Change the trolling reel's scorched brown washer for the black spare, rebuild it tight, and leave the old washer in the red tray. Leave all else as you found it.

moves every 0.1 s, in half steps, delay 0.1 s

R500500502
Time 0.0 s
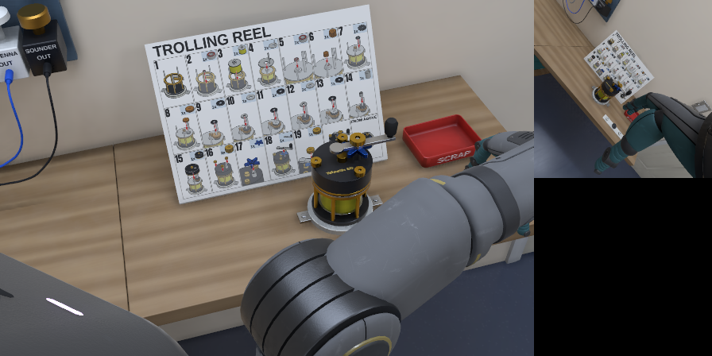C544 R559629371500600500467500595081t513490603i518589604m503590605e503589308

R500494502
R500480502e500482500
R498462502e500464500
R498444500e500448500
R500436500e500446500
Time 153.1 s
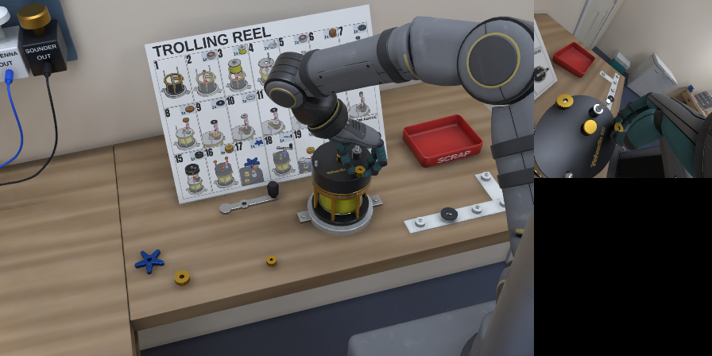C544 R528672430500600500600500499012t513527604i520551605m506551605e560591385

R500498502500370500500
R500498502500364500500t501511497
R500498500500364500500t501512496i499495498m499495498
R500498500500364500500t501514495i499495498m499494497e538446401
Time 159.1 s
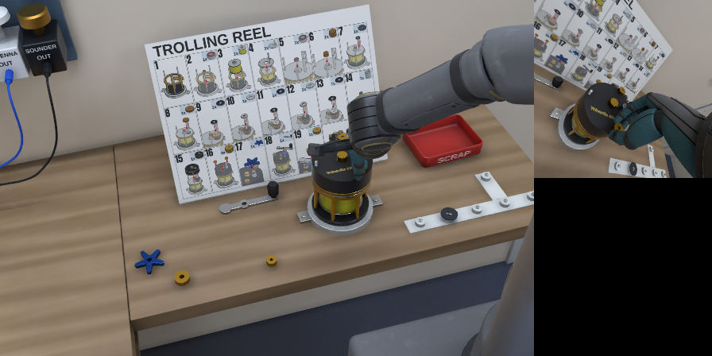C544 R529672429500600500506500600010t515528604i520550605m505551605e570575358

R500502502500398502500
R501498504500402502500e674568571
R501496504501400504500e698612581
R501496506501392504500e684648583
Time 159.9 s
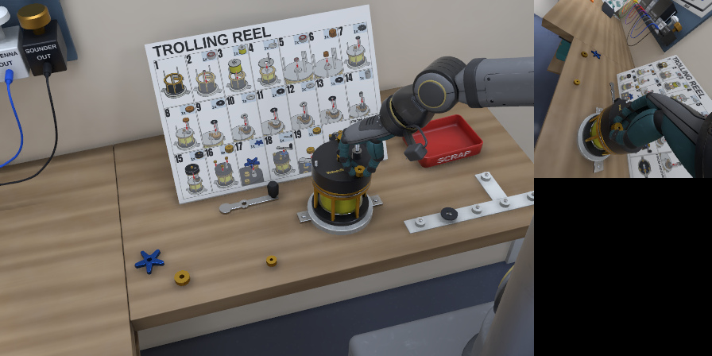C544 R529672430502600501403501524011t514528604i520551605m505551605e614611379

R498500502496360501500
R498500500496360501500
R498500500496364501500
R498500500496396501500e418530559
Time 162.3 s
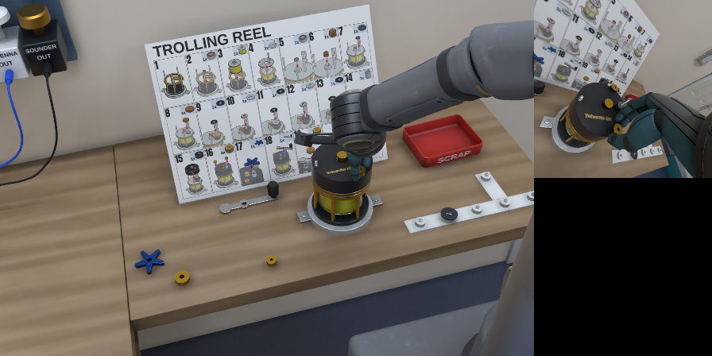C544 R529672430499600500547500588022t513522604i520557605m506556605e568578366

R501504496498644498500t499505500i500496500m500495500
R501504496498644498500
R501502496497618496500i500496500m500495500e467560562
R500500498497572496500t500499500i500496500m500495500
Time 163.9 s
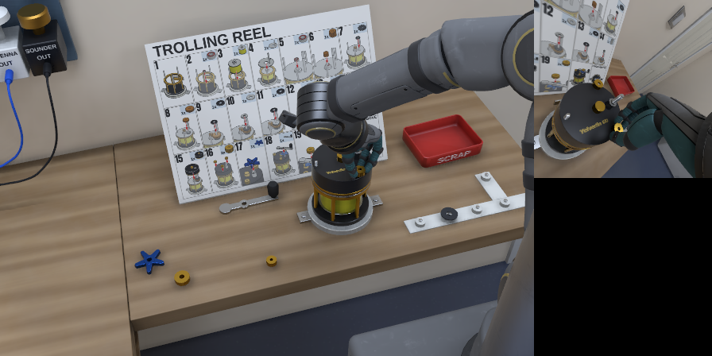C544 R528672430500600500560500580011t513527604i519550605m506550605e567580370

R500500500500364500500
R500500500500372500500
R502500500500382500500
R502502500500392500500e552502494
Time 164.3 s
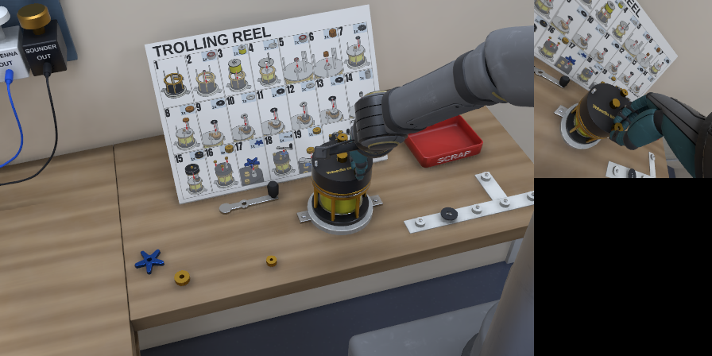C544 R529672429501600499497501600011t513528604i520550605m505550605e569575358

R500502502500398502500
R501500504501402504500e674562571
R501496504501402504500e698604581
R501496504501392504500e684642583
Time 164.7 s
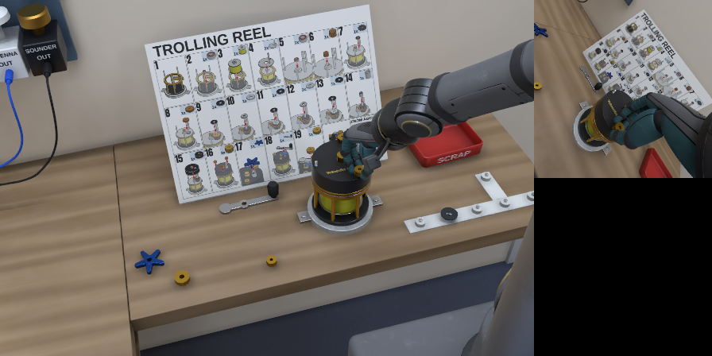C544 R529672429501600500435501576010t514528604i521551605m504551605e592582364

R499496504498382502500t499512496m500492497e653668588
R499498504498370502500
R498498502496364503500
R498500500496362503500
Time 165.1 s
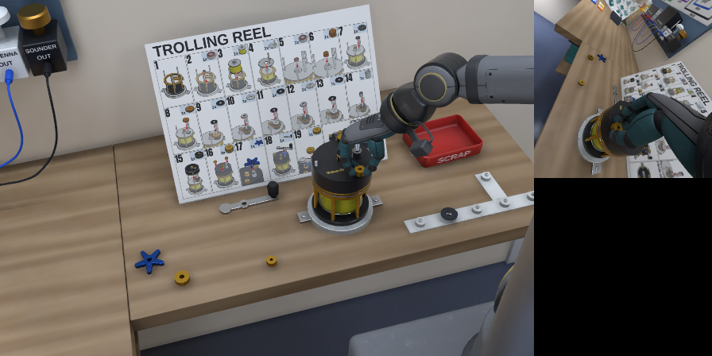C544 R529672430501600501401501515010t514528604i521551605m504549605e613610379

R498500500496360501500
R498500500496360501500
R498500500496362501500t497512496e403554583
R498498498496394501500
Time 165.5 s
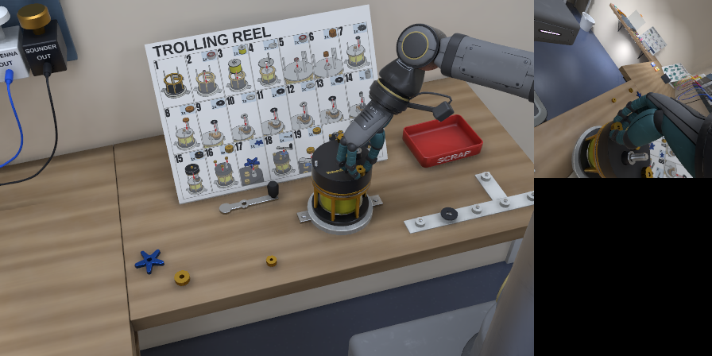C544 R529672430500600501421501439010t514528604i521552605m504550605e604624393

Rt497510497m500494498
R500500498498512498500t499504499i499498499m500498499
R500500498498576498500t501500500i500501500m500501500
R500500498498620498500t500499500e585468435
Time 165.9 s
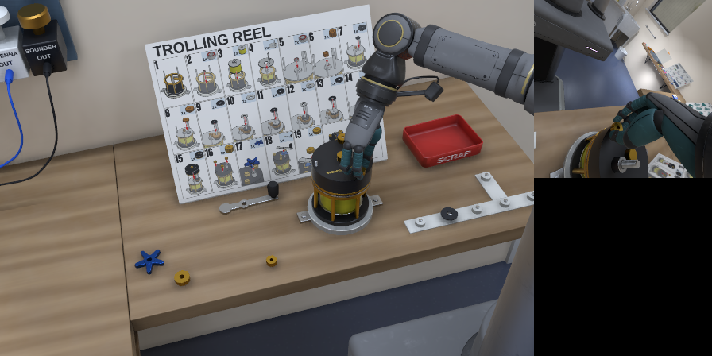C544 R529672430500600501432501427011t514527605i521552605m504550605e599626397

R500498500498638500500t501499500i500502500m500502500
R500498500498642502500t500498500i500503500m500502500
R500498498499642504500t501497500i500504500m500504500
R500500498499638504500t500497500
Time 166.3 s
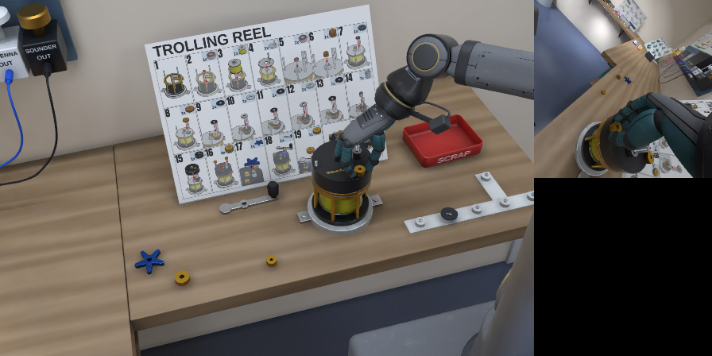C544 R529672430501600501400501506017t514524605i521555605m504553605e613612381

R500502498498632502500e434336409
R500502498500626502500m500502500e377332411
R500504498500622502500t499499500m501501500e325346409
R499504496500618502500i499500500m501501500e288374407
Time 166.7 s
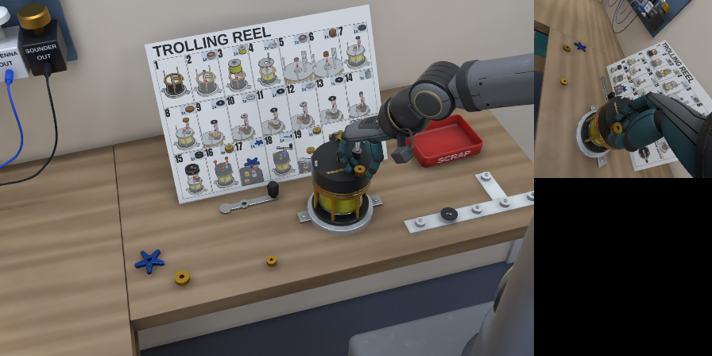C544 R529672430501600500425501566021t514523605i521557605m504556605e604591370

R498500498500616502500
R498494502502616502500
R501492506504622501500e433494500
R503492508504632501500m500501500
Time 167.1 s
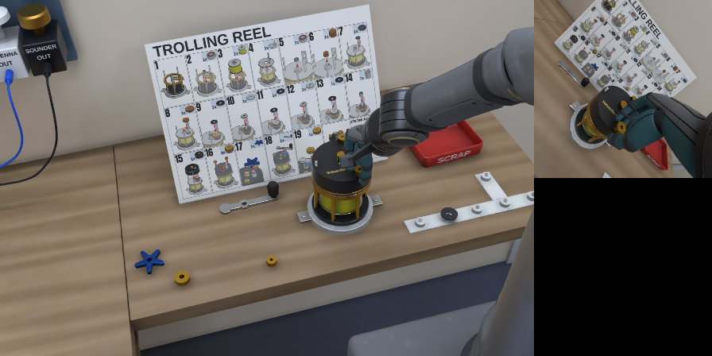C544 R528673429500600499491501600022t513522605i520557605m506556606e570575356

R505494509502640500500
R503500504500642500500
R500502500498644498500
R500502498498644498500t500501500i500499500m500499500e459566603
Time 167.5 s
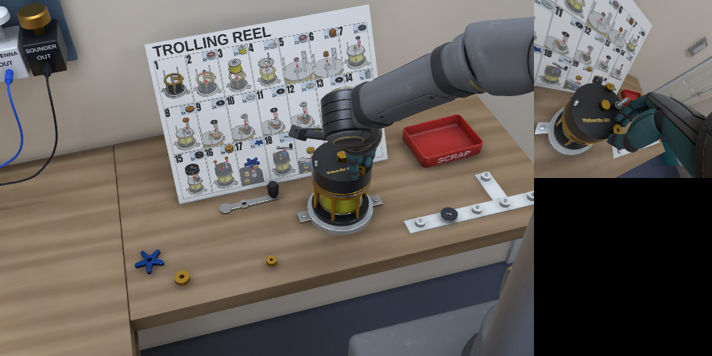C544 R529672430498600501566501575022t513522605i520557605m505557605e567580371

R499502496498644498500t500506500i500495500m500495500
R501504496498642498500
R501502496497614496500t500506500i500495500m500495500
R502502498497568496500t500503500i500495500m500495500e483538537
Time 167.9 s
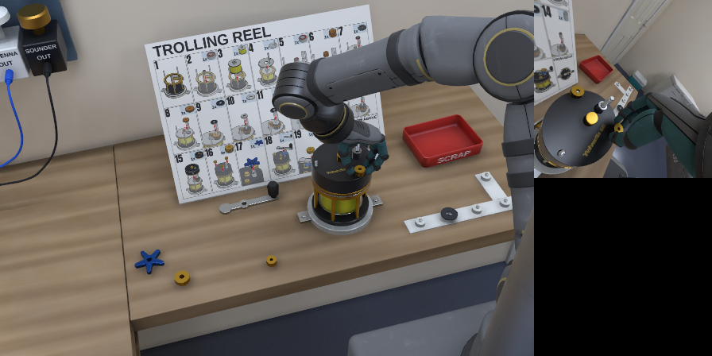C544 R528672430499600501600501504014t513526605i520552605m505553606e560591384

R502500500498528498500t500506498i500498499m500498499
Rt501512496i499496498m500496497
Rt502516494i499494497m499494496
hold
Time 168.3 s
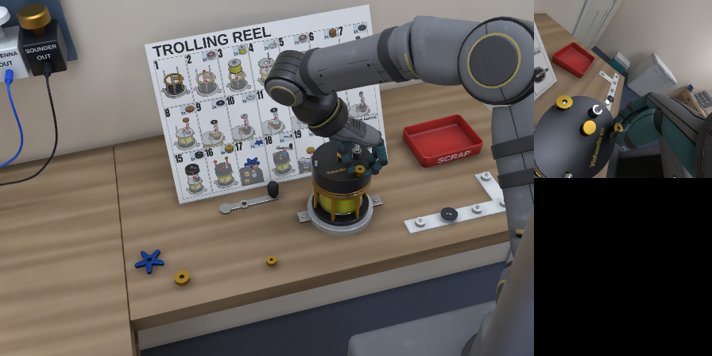C544 R528672430500600500600500492011t512528604i520551605m505552605e560593387

R502500500500490500500t502515495i499493498m500493498
R502500500500452500500
R502498500500410500500
R502498500500378500500e535442440
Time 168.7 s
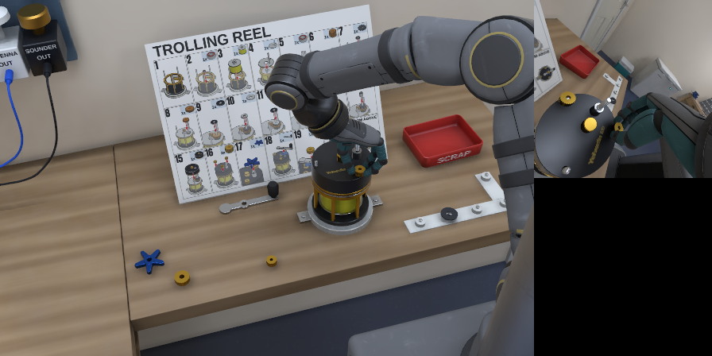C544 R528672430500600500600500506011t513528604i520551605m506551605e560592386

R502498502500366500500
R502500502500364500500
R500500502500364500500
R500500502500364500500e531450398
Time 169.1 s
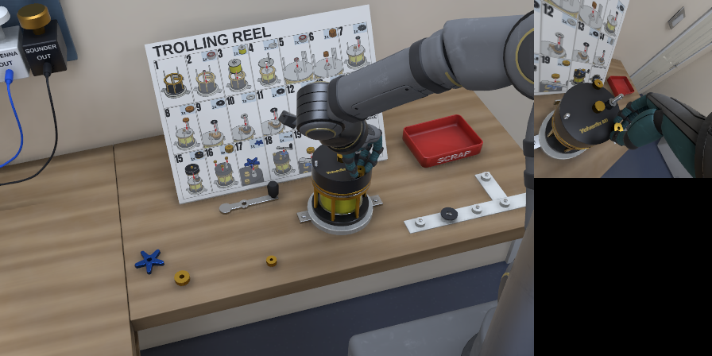C544 R528672430500600500568500573011t513527604i520550605m506551605e566582375

R500500502500366500500
R500500500500370500500
R500500500498378500500
R500502500498386500500e562504497
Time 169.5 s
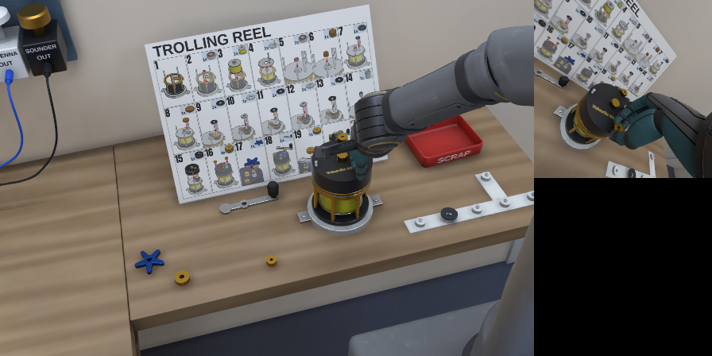C544 R529672429501600499488501599011t513528604i520551605m506551605e570574356

R500502502500394502500
R501498504501394504500e694580578
R501496504501392504500e709626588
R501496504501384504500e683660588
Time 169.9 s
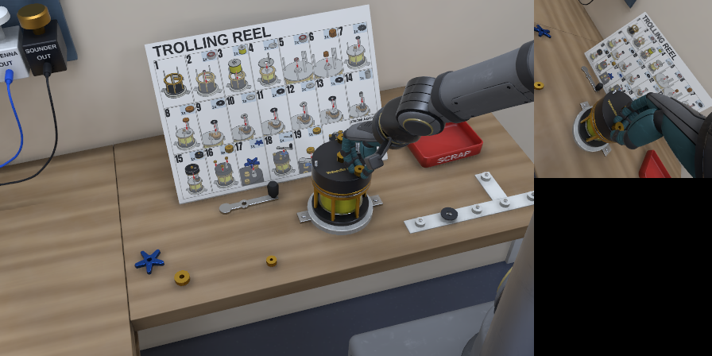C544 R529672429502600499438501579010t513528604i520551605m506551605e586579362

R499498504500376502500
R498498502498368502500
R498500502496364503500
R498500500496364503500
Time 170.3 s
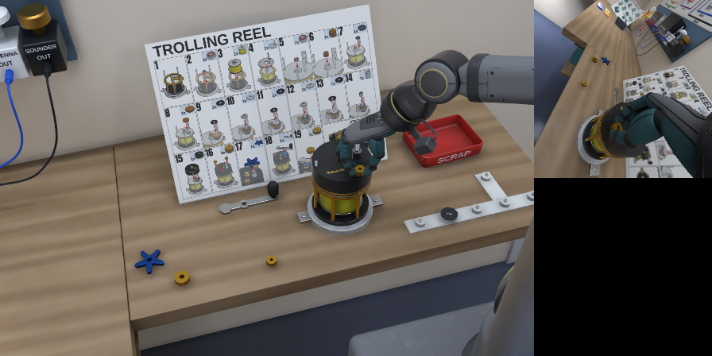C544 R529672430501600501400501509011t515528604i521551605m506551605e614613380

R498500500496362501500
R498500498498362500500
R498500498496370499500
R500500498496406501500
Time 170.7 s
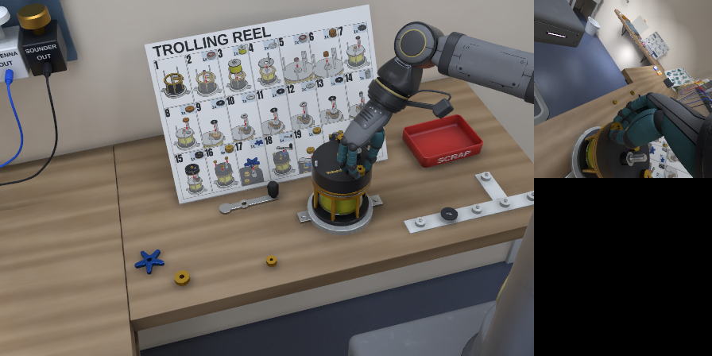C544 R529672430500600502423501436011t515528604i521551605m506551605e603625394

R500500498496456499500t500511497i498494498m499496498e461518526
R500500498498526498500t500504499i499498499m500499499
R500500498500584498500t500499500i500501500m500501500
R500498498500624500500t500499500m501502500
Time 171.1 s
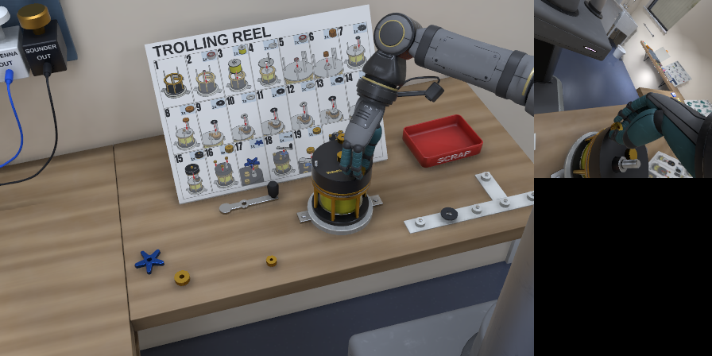C544 R529672430501600501424501435013t514527605i520552605m505551605e602626395

R500498498498638502500t500499500i500502500m500502500e585442416
R500498500498642502500t500498500i500503500m500502500
R500500500498642502500t501497499i500504500m500504500
R500500498500636502500t501497499
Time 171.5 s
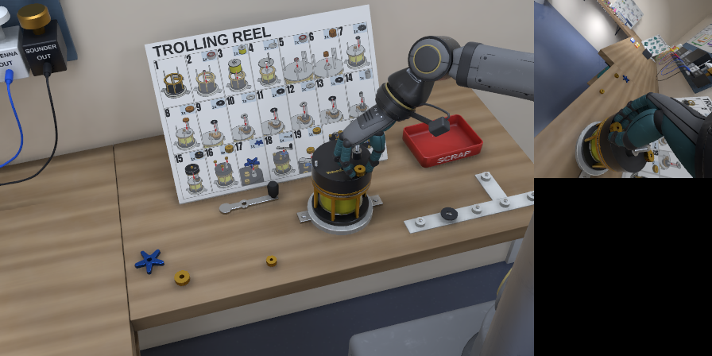C544 R529672430501600500400501510018t514524605i520555605m506554605e613612380

R502502498500630502500e421328407
R502502498500624502500t499499500e365328407
R500502498500622502500e316348406
R500504498500618502500e288382407
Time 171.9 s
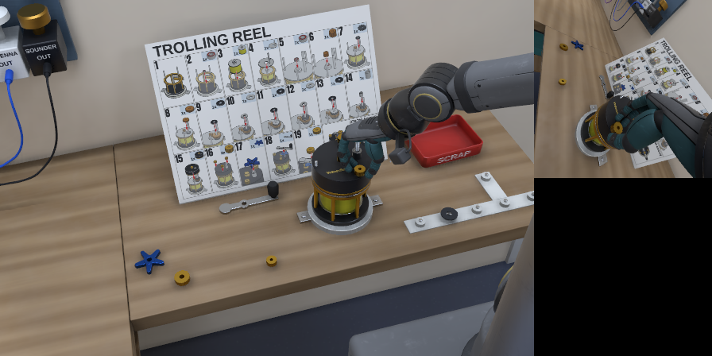C544 R529672430502600499433502575022t514522604i520557605m506556605e595584365

R498500498500616502500t499500500
R498492502502616502500
R501492506504624501500
R503492508504634499500
